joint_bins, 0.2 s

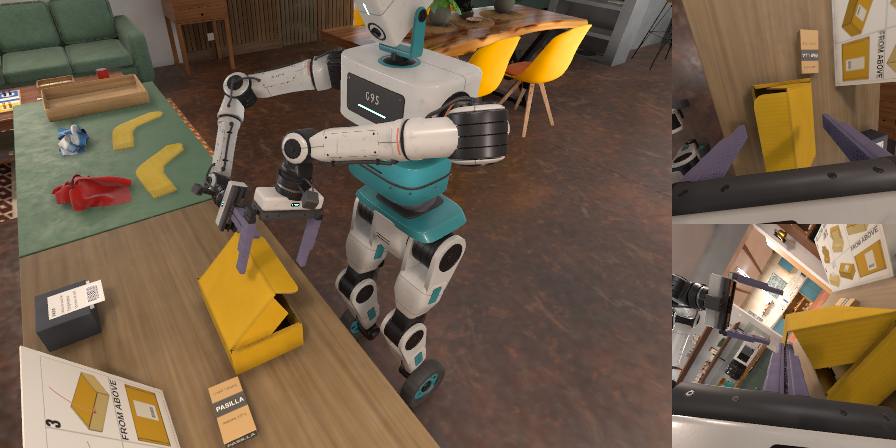R joints 77 41 -119 82 32 51 -79, 492 -19 165, 11 99 0, 45 -5 -89, 2. L joints 118 33 -118 105 -88 64 -25, 522 135 213, 32 -3 -95, 94 -9 32, 128. Torso joints 394. Base. Camera 805 728 818, -47 -63 -62, -80 60 0

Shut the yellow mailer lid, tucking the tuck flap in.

119 128 136 123 121 129 100 1 123 122 130 117 137 131 121 255 128 128 128 128
